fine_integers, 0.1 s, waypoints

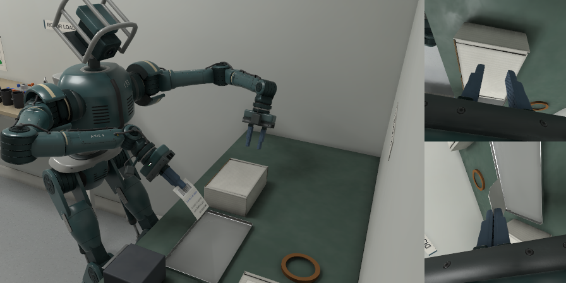R 537 -91 964, 79 21 -57, -56 -14 -82, 0. L 527 306 951, 7 -36 -93, 98 20 -1, 34. Base. Camera 1232 -808 1592, -57 70 -44, 77 64 3
53688,-9104,96372,-17983,13975,-7147,15,52718,30591,95125,17942,21951,-3456,3434,0,0,0

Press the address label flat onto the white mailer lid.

53509,-1573,96506,-18007,14062,-7062,0,53309,29811,94655,17706,22111,-3410,3434,-47,18,-4
